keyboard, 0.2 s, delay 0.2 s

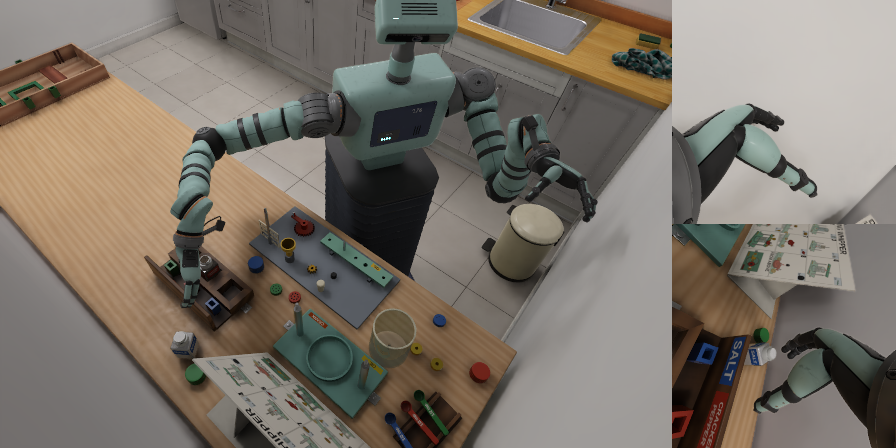R -337 861 488, -41 90 -13, 31 1 -95, 72, tips 13 -4 105, 18 81 105, 3 81 105. L 421 557 498, -47 13 -87, -87 11 49, 81, tips 13 10 103, 18 -89 104, 3 -89 105. Base. Camera 1896, 2 78 63, 100 -2 0

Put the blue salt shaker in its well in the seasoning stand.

R> d4 f11 s31 e7 l2
